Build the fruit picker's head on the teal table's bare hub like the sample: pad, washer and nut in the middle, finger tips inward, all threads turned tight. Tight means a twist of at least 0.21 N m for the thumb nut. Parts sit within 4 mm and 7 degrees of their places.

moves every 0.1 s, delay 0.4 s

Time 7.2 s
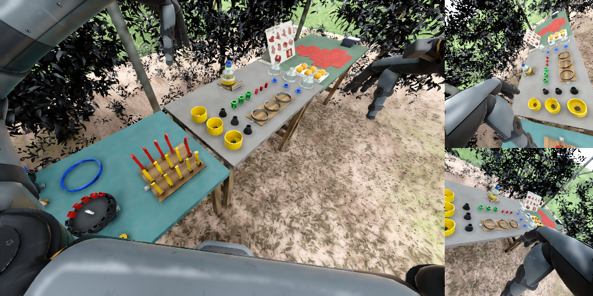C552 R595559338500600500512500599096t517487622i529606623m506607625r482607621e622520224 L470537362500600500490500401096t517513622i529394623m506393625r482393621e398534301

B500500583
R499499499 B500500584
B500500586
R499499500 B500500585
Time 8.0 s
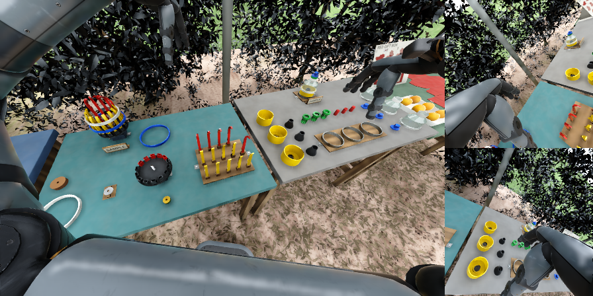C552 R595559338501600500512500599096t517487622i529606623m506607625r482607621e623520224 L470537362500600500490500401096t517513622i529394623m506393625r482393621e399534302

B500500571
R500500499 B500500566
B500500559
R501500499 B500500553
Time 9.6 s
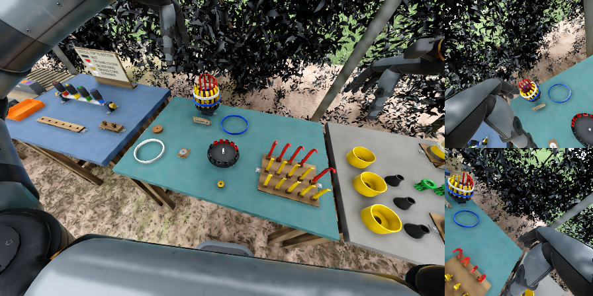C552 R596559338501600500512500599096t517487622i529606623m506607625r482607621e623520228 L470537362500600500490500401096t517513622i529394623m506393625r482393621e397534299

Lr500504501
Lr502523499
Lr505557482
Lr504560457
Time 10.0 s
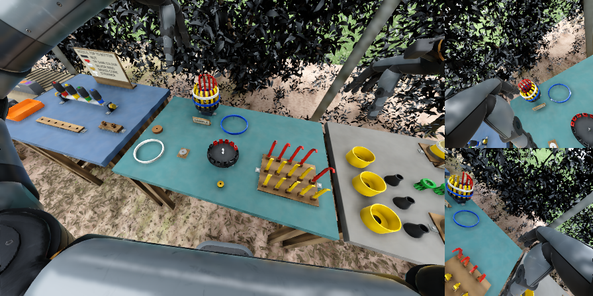C552 R596559338501600500512500599096t517487622i529606623m506607625r482607621e623520228 L470537362500600500490500401096t517513622i529394623m506393625r482393621e397534299

Lr503540451
hold
hold
Lr500500494
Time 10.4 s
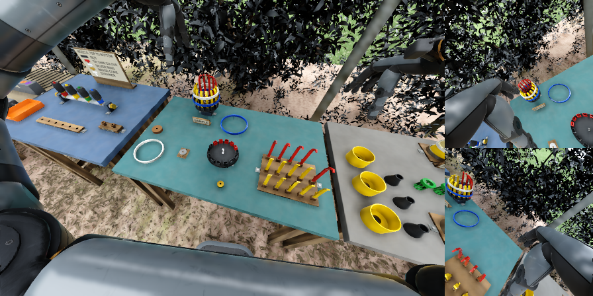C552 R596559338501600500512500599096t517487622i529606623m506607625r482607621e622520228 L470537362500600500490500401096t517513622i529394623m506393625r486435614e397534299

L500498500t500496501i500503501m500504500r500499496
L499493500i500504501m500505500
L497491502t500496501m500505500
L491497506500501500500t500495501i499506500m500505500
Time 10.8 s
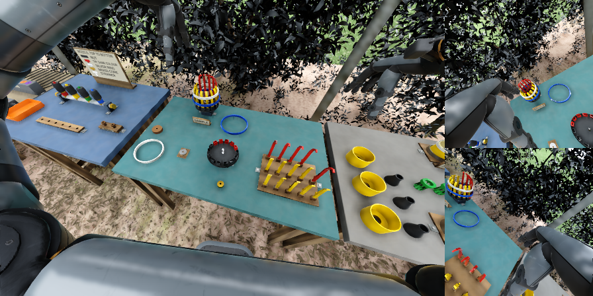C552 R596559338501600500512500599096t517487622i529606623m506607625r482607621e622520228 L470537362500600500490500401096t517513622i529394623m506393625r487461571e397534299

L484511510t500492502i500503501m500502500r500500499
L476531516500502500500t500497500i500501500
L470547520500503500500t500495501i500503500m500503500
L467554521t500486502i499508501m500508501r500500498
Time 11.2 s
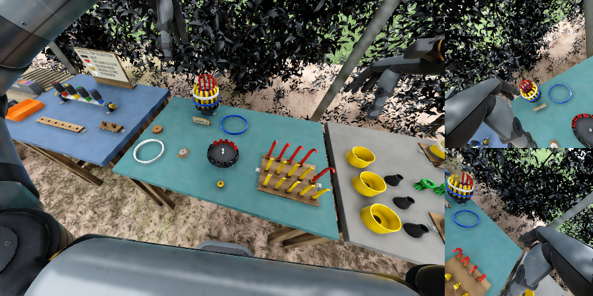C552 R596559338501600500512500599096t517487622i529606623m506607625r482607621e622520228 L469534362500600500489500401094t517509623i529398625m506398625r487460567e397533299

L467556521500502500500t500501500i500501500m500502500r500500501
L467556521500503500500m500499500r500500501e485512480
L467556521500503500500i500496499e489510484
L467556522501502500500
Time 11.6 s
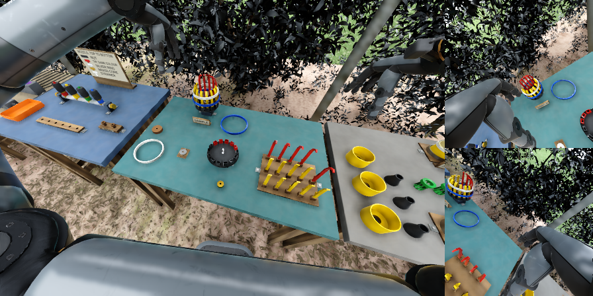C552 R596559338501600500512500599096t517487622i529606623m506607625r482607621e622520228 L458549370500600500486500401083t517502624i528403625m506401625r487460566e392538294

L467556522501502500500
L466556522500503500500
L467556521500503500500
L468556522501502500500
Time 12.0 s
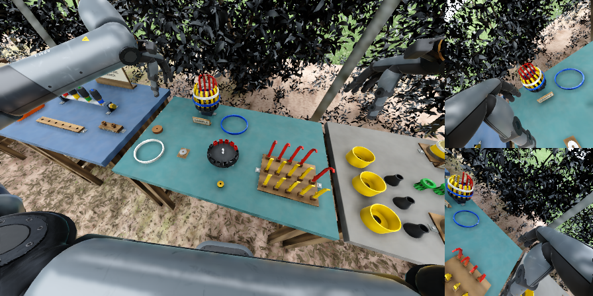C552 R596559338501600500512500599096t517487622i529606623m506607625r482607621e622520228 L444573379500600499482499402084t517503624i528403625m506402625r487460567e385544286

L468555522501502500500
L467556522500503500500
L467556522500503500500e511522512
L468556522501502500500
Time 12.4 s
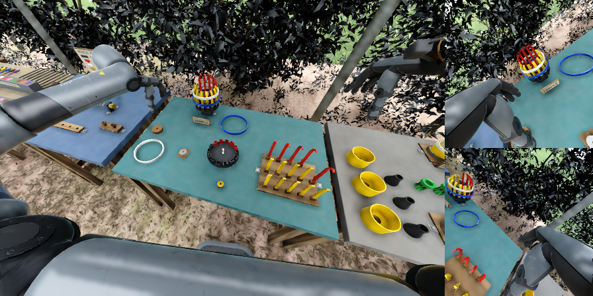C552 R596559338501600500512500599096t517487622i529606623m506607625r482607621e623520228 L432594387500600500479500402085t517504624i528402625m506402625r487460567e384551284

L470552521501502500500
L475545518
L481538514501501501500
L489530509501501501500
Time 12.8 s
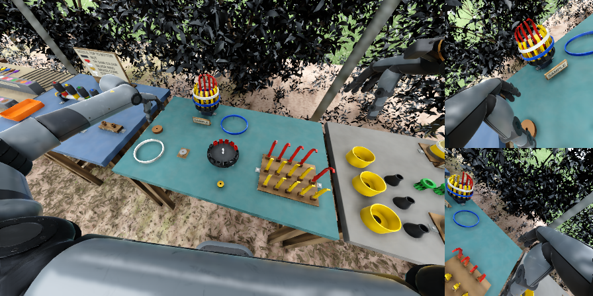C552 R596559338501600500512500599096t517487622i529606623m506607625r482607621e623520228 L415621398500600499474499403085t517504624i528402625m506402625r487460567e387561287

L495524504
L499513501
L500503500500500500500
L500499500
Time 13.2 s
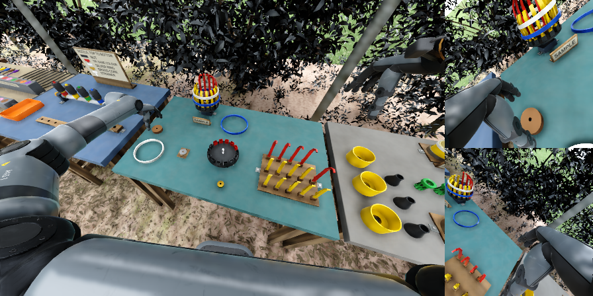C552 R596559338501600500512500599096t517487622i529606623m506607625r482607621e623520227 L405640405500600500472500404085t517504624i528402625m506402625r487460567e396571294

hold
hold
Li500501500m500501500
L501500499t500497500i500505500m500505500
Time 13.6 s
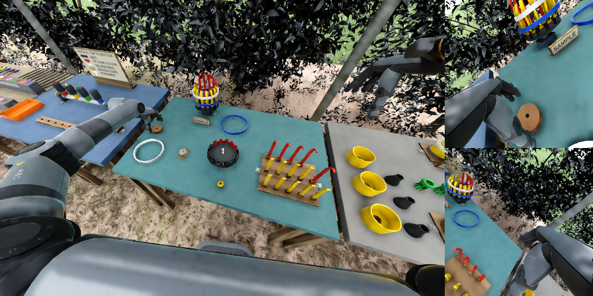C552 R596559338501600500512500599096t517487622i529606623m506607625r482607621e623520228 L404645405500600500472500404085t517504624i528402625m506402625r487460567e399574296

L503500497
L503500496t500497500i500505500m500505500
L503500496t500497500m500503500
L502502497
L502504499
L501506500t500493501i500505501m500505500r500500499
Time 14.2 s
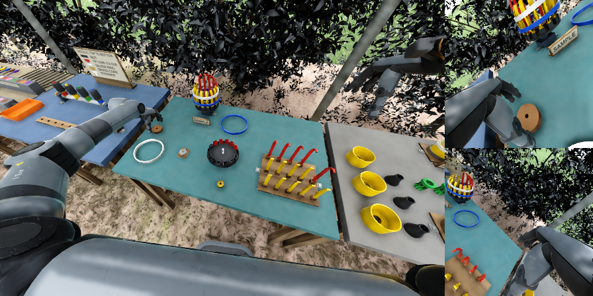C552 R596559338501600500512500599096t517487622i529606623m506607625r482607621e622520228 L405645405500600500472500404079t517502624i528406625m506406625r487460567e399574296

L500506500t499499500i500501500m500501500r500500499
L500506500t500495500i500504500m500503500
L500505500t500505499i500498500m500498500
L500505500t500502499i500498500m500498500r500500501
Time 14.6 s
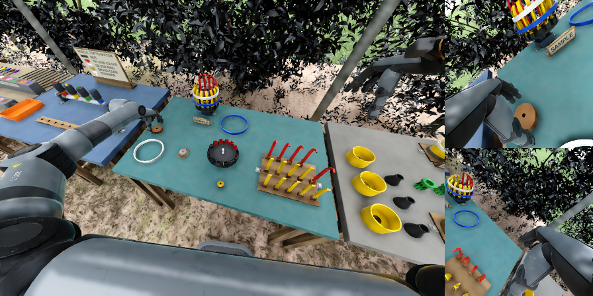C552 R596559338501600500512500599096t517487622i529606623m506607625r482607621e623520228 L406646404500600500472500404074t517499624i528409625m506409625r487460567e398574295

L500505500
L500506500
L500506500
L500505500
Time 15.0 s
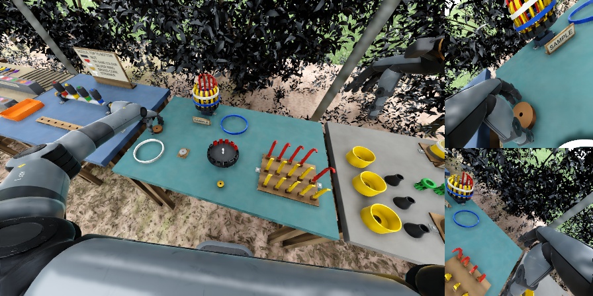C552 R596559338501600500512500599096t517487622i529606623m506607625r482607621e623520228 L406648404500600500472500404067t517495624i527412625m506411625r487460566e399575295

L500505500
L500500499
hold
hold
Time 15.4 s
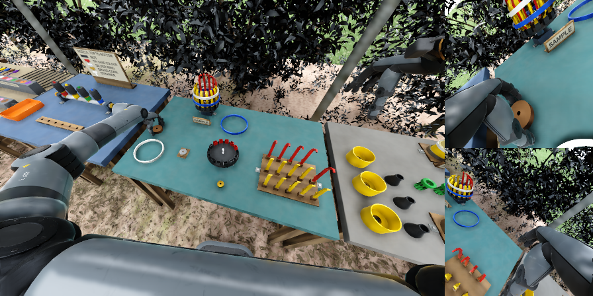C552 R596559338501600500512500599096t517487622i529606623m506607625r482607621e622520228 L406651404500600500472500404072t517498624i528409625m506409625r487460567e400577296

hold
hold
L499500500
L499499500t500495500i500503500m500505500
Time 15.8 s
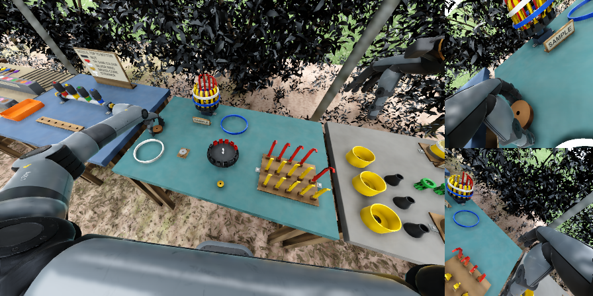C552 R596559338501600500512500599096t517487622i529606623m506607625r482607621e622520228 L406651404500600500472500404072t517498623i528409625m506409625r487460567e400577296

L500498500t500489500i499509500m500510500
L500498499t500487500i499511500m500512500
Lt500488500i499511500m500511500
L500499500t500501500i500504500m500501500
Lt499500500i500500499m500501500
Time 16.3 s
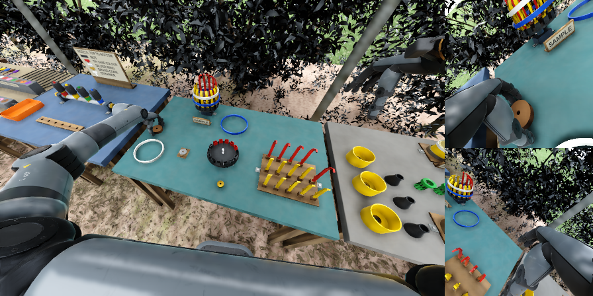C552 R596559338501600500512500599096t517487622i529606623m506607625r482607621e622520228 L406651404500600500472500404068t517495624i527411625m506411625r487460567e400577296

Lt500495500i500501500m500502499r500500498
Lt501489500i500502500m500505499r500500497
Lt501490499i500503500
Lt501490499i500505499m500506499r500500497
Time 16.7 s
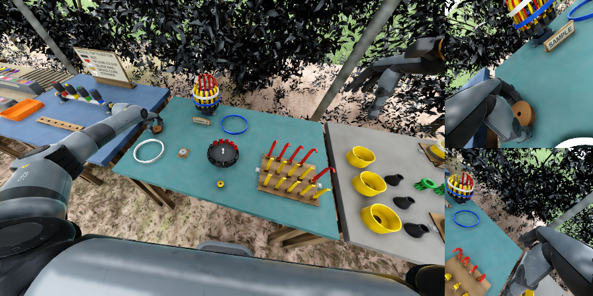C552 R596559338501600500512500599096t517487622i529606623m506607625r482607621e622520228 L406650404500600500472500404053t517489624i527420625m506419625r487460567e399576296

Lr500500497
Lr500500497
Lr500500497
hold
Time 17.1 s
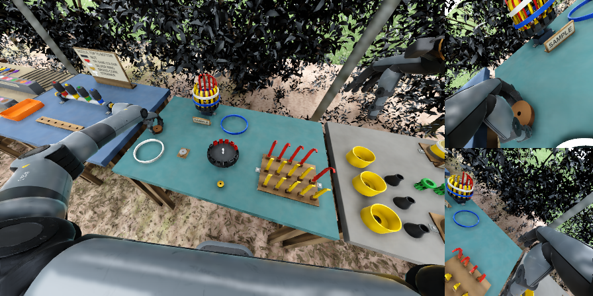C552 R596559338501600500512500599096t517487622i529606623m506607625r482607621e623520228 L406650404500600500472500404051t517487624i527420625m506419625r487460564e400576296

Li500504500r500500497
hold
L500497499
L502490499r500499499
L507482496500501500500
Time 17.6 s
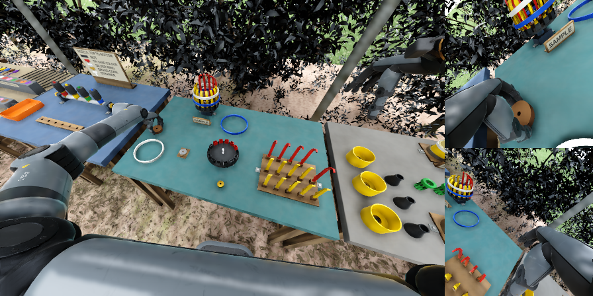C552 R596559338501600500512500599096t517487622i529606623m506607625r482607621e623520228 L406650404500600500472500404051t517487624i527421624m506419625r487460560e400576296

L518478490500502500500
L532477481500502499500t500491499r500499499
L546481473500503499500
L555485468500505500500
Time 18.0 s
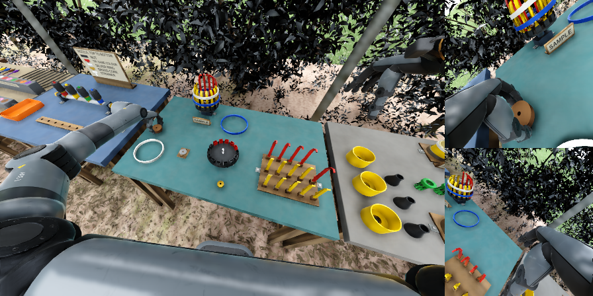C552 R596559338501600500512500599096t517487622i529606623m506607625r482607621e623520228 L406648403500600500472500404051t517487624i527420625m506419625r487459558e399576295

L560485466499505500500
L561485466499505499500
L562485466500505499500e497499496
L561485466500505500500
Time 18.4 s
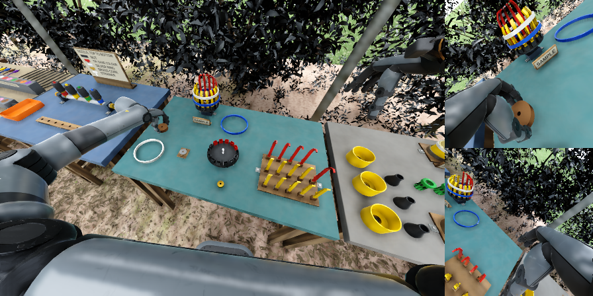C552 R596559338501600500512500599096t517487622i529606623m506607625r482607621e623520228 L422639394500600500468500405051t517487624i527420625m506419625r487458557e391572288

L560485466499505500500
L561486465499505499500
L561486466500505499500
L561485467500505500500
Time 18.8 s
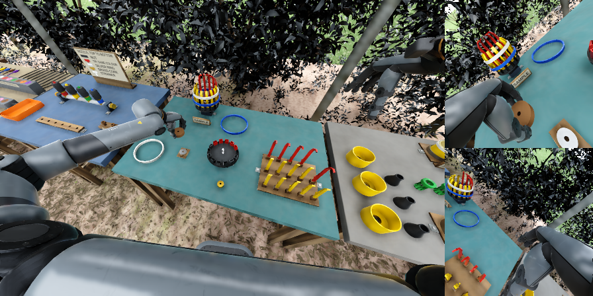C552 R596559338501600500512500599096t517487622i529606623m506607625r482607621e623520228 L445634382500600500462500408051t517487624i527421625m506419625r487458557e388571284

L561485466499505500500e520512518
L556486468499505500500
L549488473500504499500
L537493479500503499500
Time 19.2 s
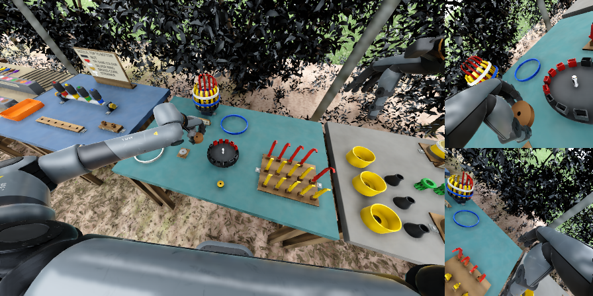C552 R596559338501600500512500599096t517487622i529606623m506607625r482607621e623520228 L474627365500600500455500411051t517487624i527421625m506419625r487458557e391575286

L522502487
L510507494500502500500
L503506498
L500502500
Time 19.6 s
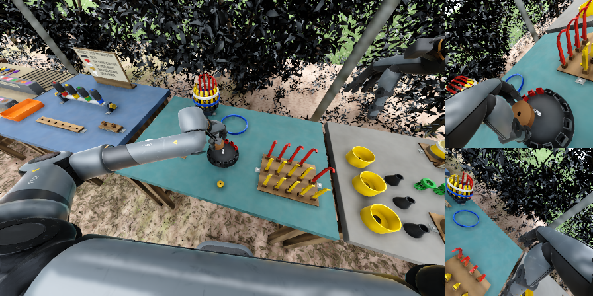C552 R596559338501600500512500599096t517487622i529606623m506607625r482607621e622520228 L495622354500600500450500414051t517487624i527421625m506419625r487458557e400581294

hold
hold
hold
hold
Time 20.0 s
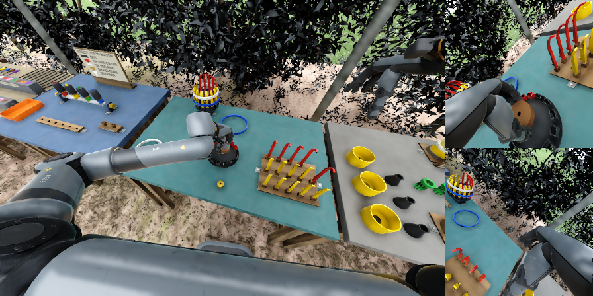C552 R596559338501600500512500599096t517487622i529606623m506607625r482607621e623520228 L501623350500600500447500415051t517487624i527421625m506419625r487458557e404583295

L499501500
L499502501
L499503501
L500503501
L500504500
L500504500
L500505500
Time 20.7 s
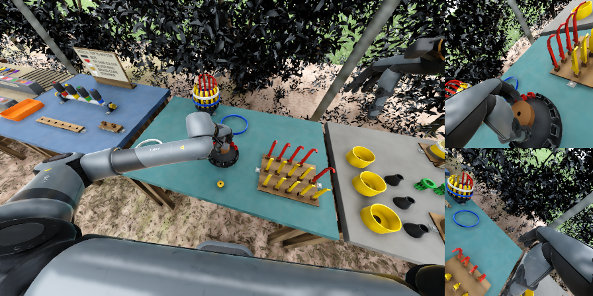C552 R596559338501600500512500599096t517487622i529606623m506607625r482607621e622520228 L501624350500600500447500415051t517487624i527421625m506419625r487458557e404584295

L500505500
L500506500
L500506499
L500505499
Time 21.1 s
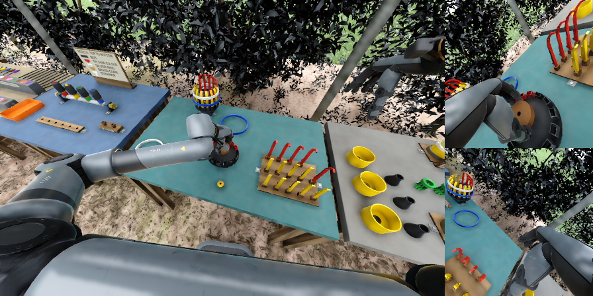C552 R596559338501600500512500599096t517487622i529606623m506607625r482607621e622520228 L501625350500600500447500415051t517487624i527421625m506419625r487458557e404584295

L500505499
L500506499t502491500r500499500
L500506499
L500505499
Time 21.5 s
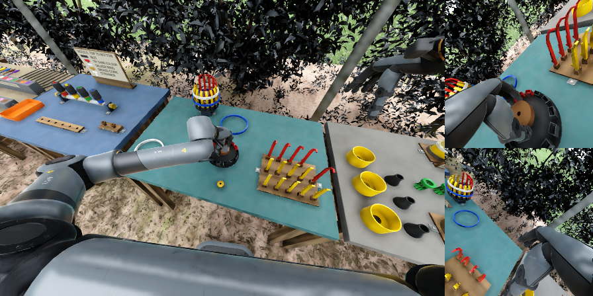C552 R596559338501600500512500599096t517487622i529606623m506607625r482607621e622520228 L501628351500600500447500415051t517487623i527420625m506419625r487458557e404585294

L500498500
hold
hold
hold
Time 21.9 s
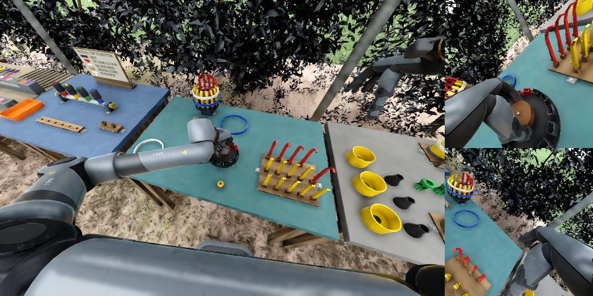C552 R596559338501600500512500599096t517487622i529606623m506607625r482607621e622520228 L501630351500600500447500415051t517487624i527420625m506419625r486457557e404586294

hold
hold
L500499499t500491499
L500498499
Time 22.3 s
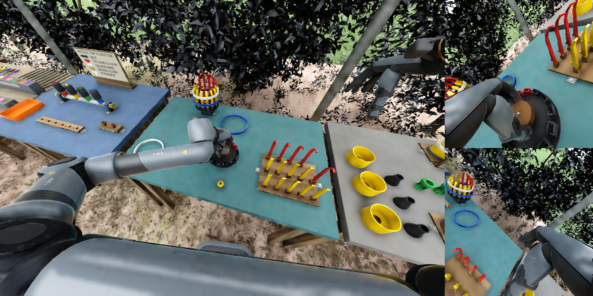C552 R596559338501600500512500599096t517487622i529606623m506607625r482607621e622520228 L501630351500600500447500415051t518487624i527420625m506419625r486457557e404586294

L500498500
L499498502
L499499505
L499500506500499500500
L500500500500500500500
hold
Lt499489499i500502500
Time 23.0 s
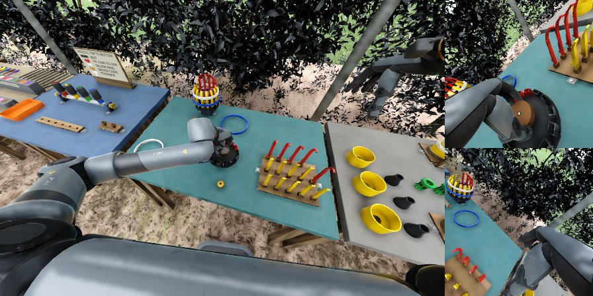C552 R596559338501600500512500599096t517487622i529606623m506607625r482607621e622520228 L501629351500600500447500415051t517487624i527420625m506419625r486457557e404586294

hold
hold
hold
hold
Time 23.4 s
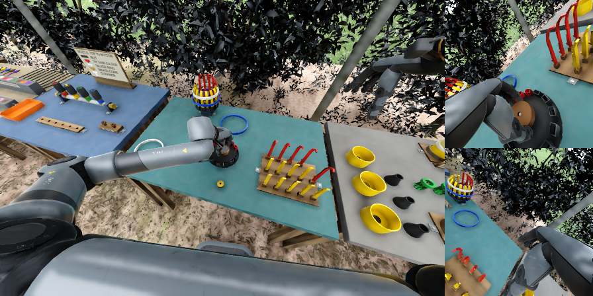C552 R596559338501600500512500599096t517487622i529606623m506607625r482607621e622520228 L501629351500600500447500415051t518488624i526421625m506420625r486457557e404586294

hold
L500498500
L499498502
L499499505
L499500506
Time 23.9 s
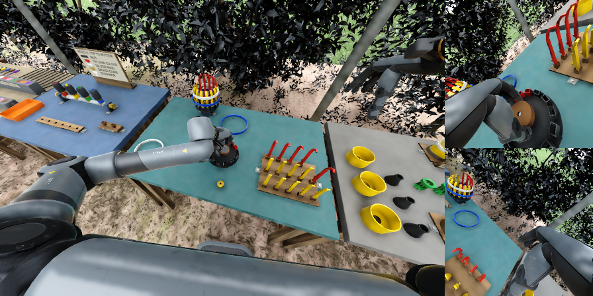C552 R596559338501600500512500599096t517487622i529606623m506607625r482607621e622520228 L501629351500600500447500415051t517488624i526421625m506420625r486457557e404586294

L500500499
Lt500489499i500503500m500501500
Lt500489499
Lt501490499m500503499
